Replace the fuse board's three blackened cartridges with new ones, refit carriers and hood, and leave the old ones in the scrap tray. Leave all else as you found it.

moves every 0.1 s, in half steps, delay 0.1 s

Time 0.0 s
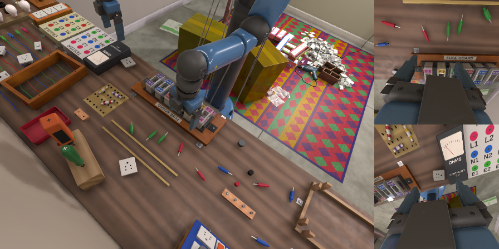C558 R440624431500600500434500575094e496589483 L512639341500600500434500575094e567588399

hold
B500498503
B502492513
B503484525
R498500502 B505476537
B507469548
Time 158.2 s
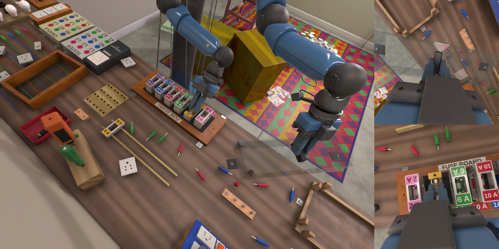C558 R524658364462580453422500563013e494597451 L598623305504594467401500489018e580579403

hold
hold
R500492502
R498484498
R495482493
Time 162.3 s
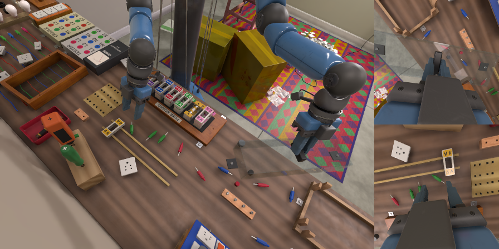C558 R460647346480595475422500563048e463598439 L598623305504594467401500489018e580579403

R430534484507500495500
R453552489505500497500
R476550497
R492534499
R500518502
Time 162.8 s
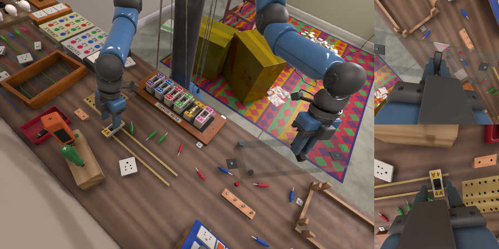C558 R446658343484597480422500563048e457594434 L598623305504594467401500489018e580579403

hold
R502500502
hold
hold
hold
R500514502
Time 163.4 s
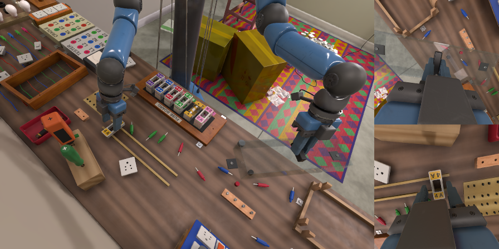C558 R446660343484597480422500563048e458594434 L598623305504594467401500489018e580579403

R500530502
R500534500
R500528500
R500516502
hold
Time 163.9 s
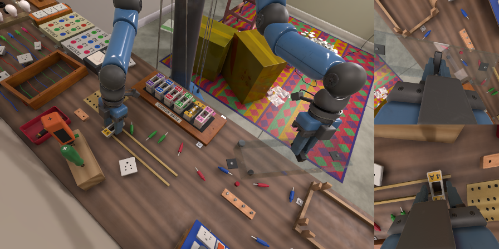C558 R446667343484597480422500563048e458593433 L598623305504594467401500489018e580579403

hold
R500498500500500500460
R500498500500500500460
R500498500498500500460
R500498502
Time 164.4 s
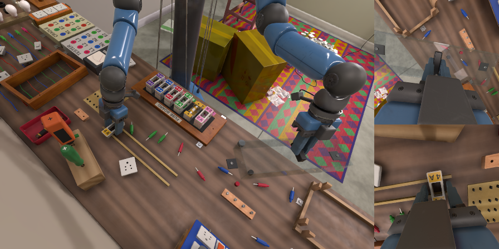C558 R446667343484597480422500563042e458593433 L598623305504594467401500489018e580579403

R500498502500500500460
R500498502500500500490
R500498502500500500490
R500498502500500500490
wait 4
R500474500
R502448500
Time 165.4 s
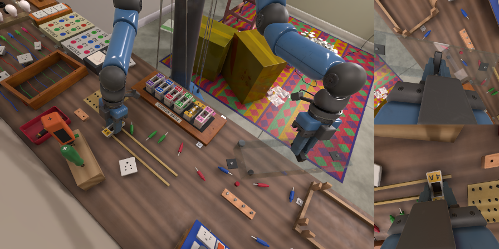C558 R446666343484597480422500563033e458593433 L598623305504594467401500489018e580579403

R511422506
R527410512
R556426518
R583454526
R599476530
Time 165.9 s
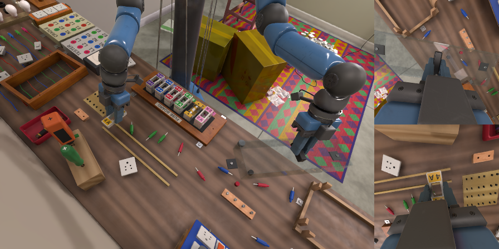C558 R455647345484597480422500563033e462596438 L598623305504594467401500489018e580579403

R605486531
R604492533
R602494532
R602492532
R602492532
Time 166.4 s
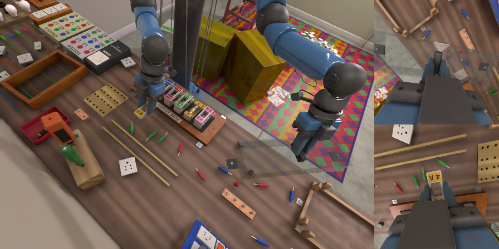C558 R484644353484597480422500563033e473598442 L598623305504594467401500489018e580579403

R603492530
R603492530
R605492531
R601496530
R585514528
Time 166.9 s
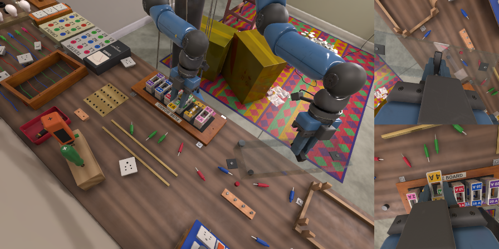C558 R513643361483597480422500563033e485595443 L598623305504594467401500489018e580579403

R566532521
R535538513
R510532503
R500520500
hold
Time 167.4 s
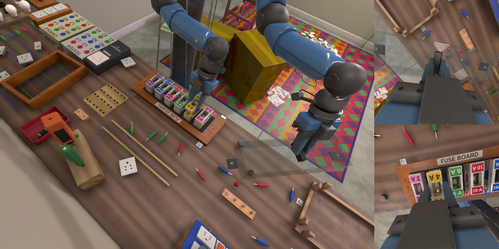C558 R524651365484597480422500563033e490594443 L598623305504594467401500489018e580579403

hold
hold
hold
R500504502
R498508502
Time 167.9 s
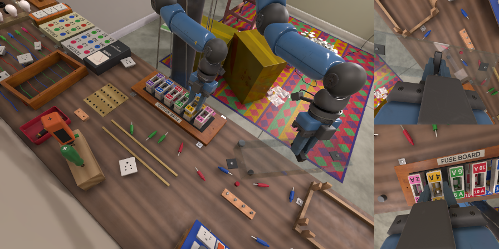C558 R524651365484597480422500563033e490594443 L598623305504594467401500489018e580579403

R498510502
R500512502
R500516500
R500520502
R500524502
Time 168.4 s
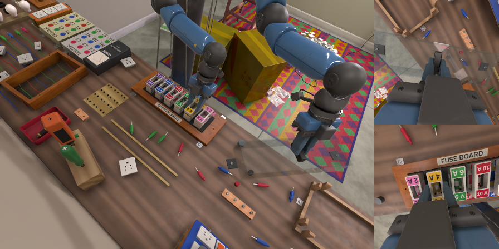C558 R524655365484597480423500563033e490594443 L598623306504594467401500489018e580579403

R500528502
hold
hold
R498514502
R498508502
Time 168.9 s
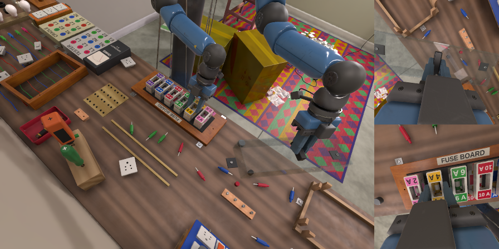C558 R524656365484596479423501563033e490594443 L598623306504594466401500489018e580579403

R498502502
R500498502
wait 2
R500498502500500500510
R500498502500500500508
hold
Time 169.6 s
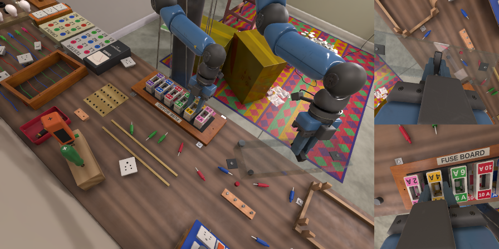C558 R524656365484596479423501563033e490594444 L598623305504594467401500489018e580579403

hold
hold
hold
R498488500
R498470500
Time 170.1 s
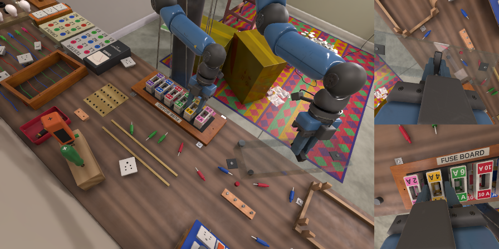C558 R524655365484596479423500563041e490594444 L598623305504594467401500489018e580579403

R498452500
R496436499
R473438490497502504500 L490496511500502500500
R435456475490506511500 L472498524500506500500
R404474462486510514527 L453500536500512500500
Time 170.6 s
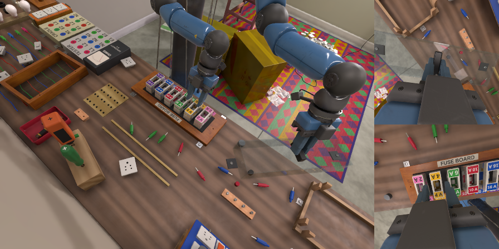C558 R520642363482596478423500564041e487595443 L597623307503594467400500490018e578582405

R395480459486510516500 L439500546500516500500
R393484459486510516500 L432500553500516500500
R395484457483510518500 L431500557500516500500
R397484457483510518500 L432500555500518500500
R397484459486508516500 L434502555500518500500
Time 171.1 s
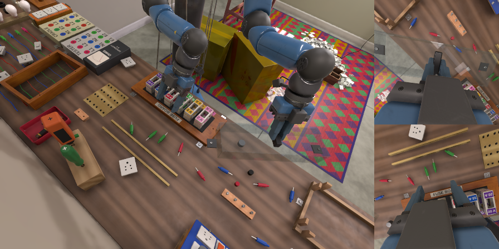C558 R491637351465588467430499571068e479597443 L580624320499594466400500505018e571594417

R395484459486510516500 L432502555500516500500
R395482459483510518500 L430502555500516500500
R397482459483510518500 L432502555500518500500
R397482459484510516500 L432502555500518500500
R397482457484510516500 L432500555500516502500
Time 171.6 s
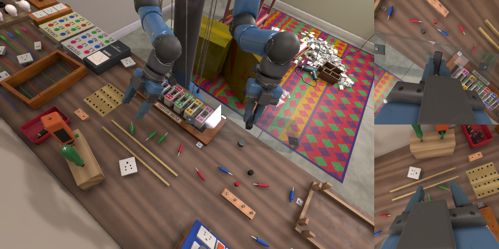C558 R463632340449576460437498578068e471597440 L561625335493594467402501522018e565602429

R399484458485508518500 L432500555500516502500
R405488458488506514500 L432502555500518500500
R415494456491504509500 L432502555500518500500
R433500460 L432502555500516500500
R454500471 L434502553500516500500
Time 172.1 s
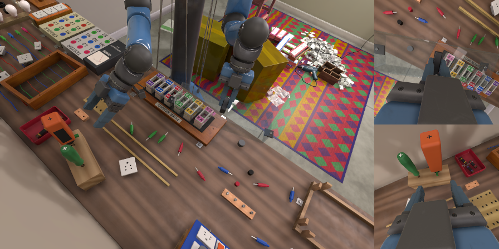C558 R437630328438565456442500582068e464593433 L543626351488594468407501537018e560607441

R476500485 L434502555500518500500
R493500495 L434500555500518502500
L433500557500518502500
L434500555500516500500
L432502555500516500500
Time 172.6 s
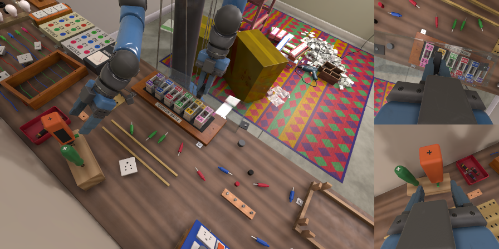C558 R432630325438564456442500581068e463591431 L524627366483594470414501552018e557610450

L432502555502518500500
L443510547502516502500
L459526535500510502500
L477540521500506500500
L491546509
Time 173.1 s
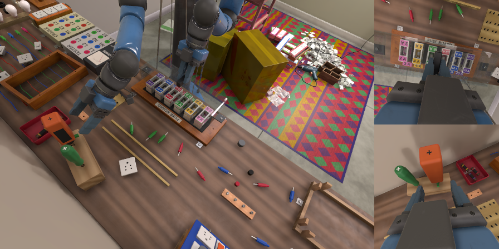C558 R432630325438564456442500581068e463591431 L509631378479594473422500562018e557611457

L498546502
R500498500500502500500 L502540500
L502526500
hold
L500498502
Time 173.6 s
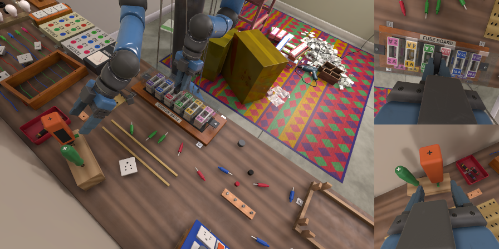C558 R432630325437564456443500582068e463591431 L509642378479594474422500563018e558612460

hold
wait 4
L498496500
hold
hold
hold
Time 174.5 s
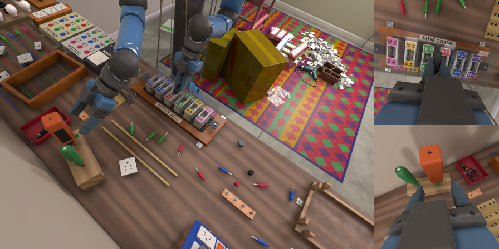C558 R432630325437564456443500582068e463591431 L508642378479594474422500563018e558612460

R487502492 L502504500
R472504480500498500500 L502512500500502500500
R461504472
R457506472
R456504470 L500498502
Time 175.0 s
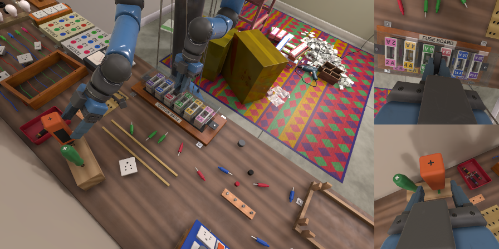C558 R424631320438564456442500582068e460586425 L509644378479594474423500563018e558612460

R459504472
R469502477
R478502485
R489500492
hold
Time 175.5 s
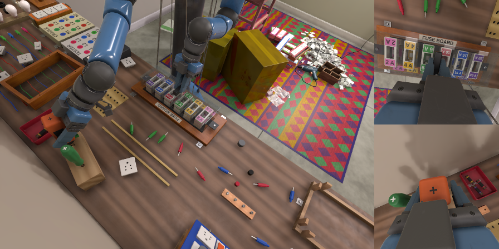C558 R416632314438564456442500581068e456578418 L509644378479594474423500563018e558612460

hold
R500498502500500500460
R500498502500500500460
R500498500500500500460
hold
R500498500498500500460
R500500502500500500490
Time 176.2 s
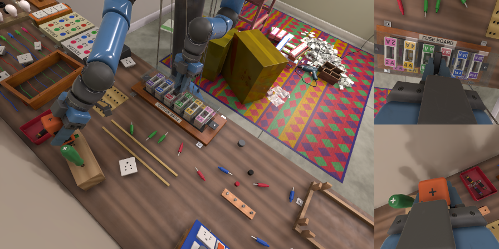C558 R416632314438564456442500581046e456578418 L509644378479594474423500563018e558612460

R500500502500500500490
R500500502500500500490
hold
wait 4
L500498500
L500500500
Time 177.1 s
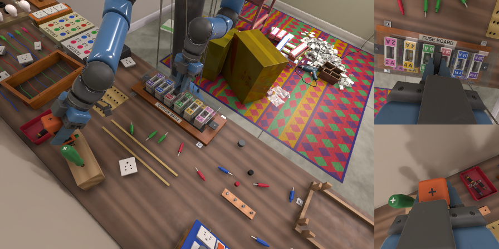C558 R416632314438564455442500581046e456579419 L509644378479594474423500563018e558612460

L500504500
L500506502
hold
hold
L500498500
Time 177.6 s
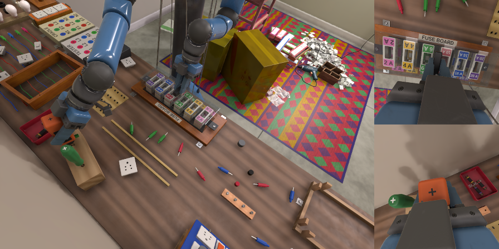C558 R416632314438564455442500581046e456579419 L509645378479594474423500563018e559612460

hold
hold
hold
L501496494
L501498490
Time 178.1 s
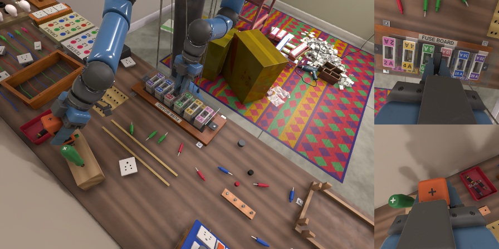C558 R416632314438564455442500581046e456579419 L509645378479594474423500563018e558612460

L501500492
L501502496
L500504500
L499506504
L498504512
